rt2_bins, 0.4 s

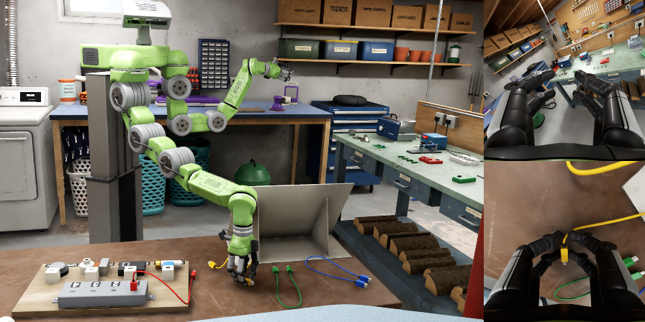R 596 -439 18, 4 -2 -100, 32 95 0, 6, tips 18 -9 147, 18 13 146, -18 12 147, -18 -13 147. L 495 642 585, 54 83 -10, 71 -52 -48, 29, tips 18 23 147, 18 -23 146, -18 -23 146, -18 23 146. Base. Camera 915 -1626 726, -26 93 -26, 96 28 4

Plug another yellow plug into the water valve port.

0 128 128 128 128 128 128 255 128 133 128 128 131 128 128 132 127 128 125 128 128 128 128 128 128 128 196 128 128 128 128 128 128 128 128 128 128 128 128 128 128 128
